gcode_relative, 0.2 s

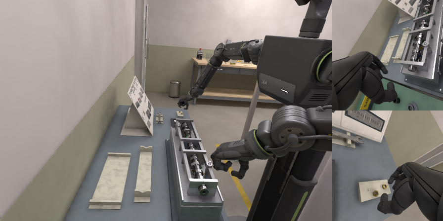R 277 -652 905, 0 0 -100, 61 -80 0, 14, tips 14 20 91, 14 59 92, 5 37 62, -8 34 56, -18 33 50. L 432 276 1125, 0 0 -100, -68 73 0, 12, tips 14 -22 91, 14 -57 91, 5 -36 62, -8 -34 56, -18 -33 50. Base. Camera 679 625 1454, -19 -90 -40, -98 18 8

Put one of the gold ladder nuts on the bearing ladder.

T1 G91 G1 X-0.6 Y-0.9 Z-0.7 A0.4 B0.0 C-0.3 S15.2
T2 G91 G1 X0.0 Y0.0 Z0.0 A0.0 B0.0 C0.0 S11.6
